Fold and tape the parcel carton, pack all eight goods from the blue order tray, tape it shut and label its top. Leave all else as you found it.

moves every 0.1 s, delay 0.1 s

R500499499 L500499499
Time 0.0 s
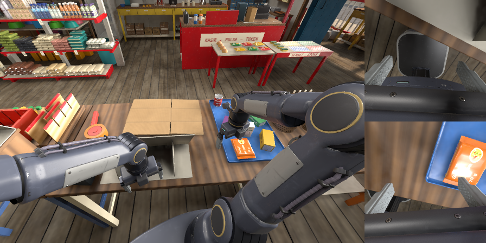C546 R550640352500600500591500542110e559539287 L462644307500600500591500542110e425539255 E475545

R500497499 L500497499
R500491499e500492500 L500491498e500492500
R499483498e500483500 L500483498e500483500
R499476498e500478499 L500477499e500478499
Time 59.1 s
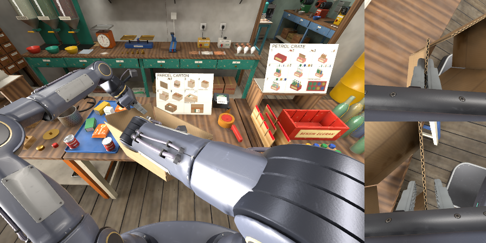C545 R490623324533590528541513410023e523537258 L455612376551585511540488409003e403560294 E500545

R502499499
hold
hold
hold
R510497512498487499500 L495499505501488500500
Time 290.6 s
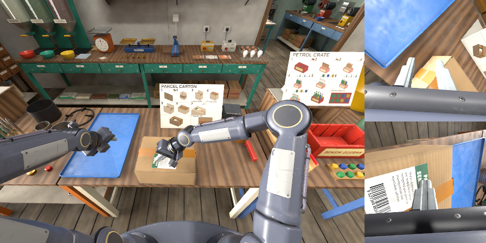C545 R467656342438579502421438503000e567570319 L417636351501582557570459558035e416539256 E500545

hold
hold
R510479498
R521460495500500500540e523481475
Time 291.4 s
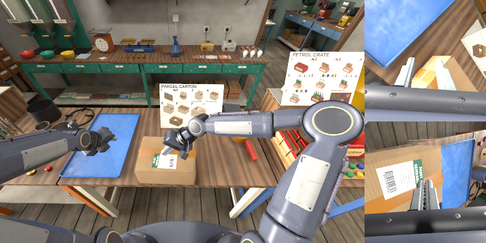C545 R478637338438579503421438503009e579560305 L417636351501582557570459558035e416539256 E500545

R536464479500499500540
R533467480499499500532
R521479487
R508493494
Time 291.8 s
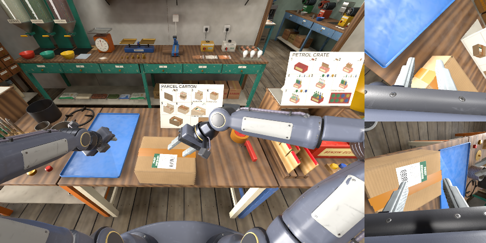C545 R493622331438579503421438503066e590553286 L417636352501582557570459558035e415539256 E500545

hold
R500500499500500500500
hold
R503499500
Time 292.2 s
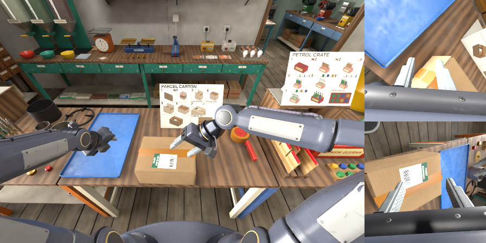C545 R494620329438579502421438503070e591553283 L417636352501582557570459558035e415539256 E500545

R520499510
R537499521
R547500526
R547500526
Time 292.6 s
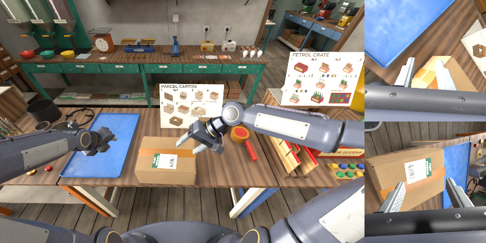C545 R502620334438579503421438503070e595554281 L417636352501582557570459558035e416539257 E500545

R547500526
R543500524
R528500515
R509500504
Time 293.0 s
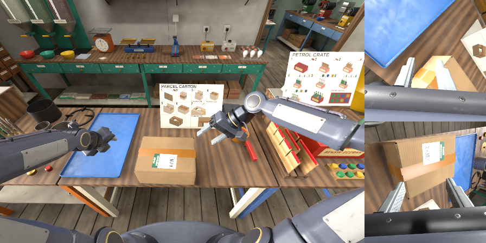C545 R522620345438579503422438503070e602560280 L417636352501582557570459558035e415539256 E500545

R500499499
hold
hold
hold
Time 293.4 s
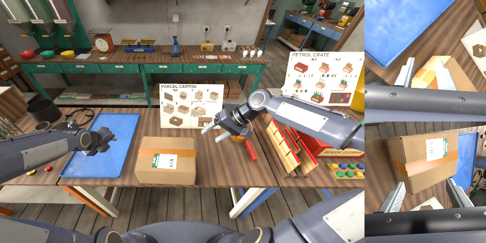C545 R525620347438579502421438503070e602560280 L417636352501582557570459558035e415539256 E500545

hold
hold
hold
hold
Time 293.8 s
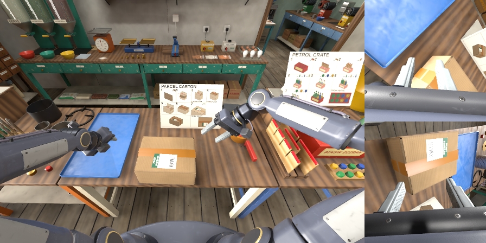C545 R524620347438579502421438503070e602560280 L417636352501582557570459558035e415539256 E500545

hold
hold
hold
hold
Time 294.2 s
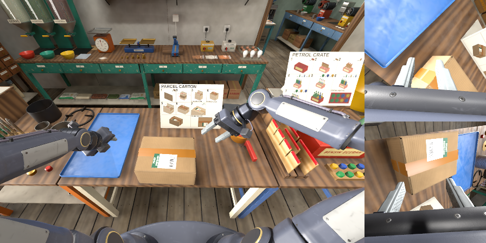C545 R524620347438579502421438503070e602560280 L417636352501582557570459558035e415539256 E500545

done
